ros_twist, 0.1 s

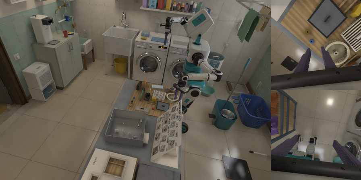R 411 -156 333, 0 0 -100, 0 -100 0, 128. L 207 625 99, -1 -1 -100, 76 -64 0, 38. Base. Camera 423 1880 1105, 12 -78 -61, -98 -20 7

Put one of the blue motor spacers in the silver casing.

right_twist: {linear: {x: 0.000, y: 0.000, z: 0.000}, angular: {x: 0.00, y: 0.00, z: 0.00}}
right_gripper: {position: 0.128}
left_twist: {linear: {x: -0.010, y: 0.080, z: -0.116}, angular: {x: 0.00, y: 0.00, z: 0.00}}
left_gripper: {position: 0.038}
cmd_vel: {linear: {x: 0.000, y: 0.000}, angular: {z: 0.00}}
